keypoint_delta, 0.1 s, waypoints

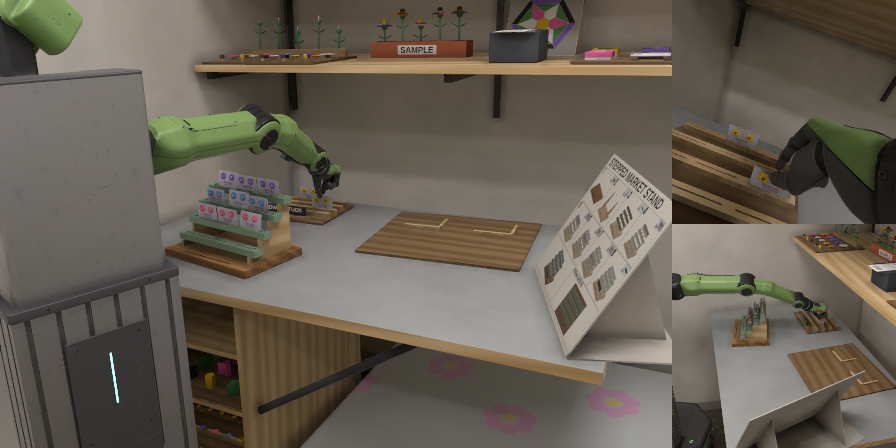R -54 490 1876, -9 92 38, 52 -28 81, 0, tips 20 37 124, 21 56 125, 6 34 78, -10 33 67. Base. Camera 559, -1 30 95, 100 3 0

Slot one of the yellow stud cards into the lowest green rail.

R489516499519500503519498502t500500500i500500500r500500500 B500500501
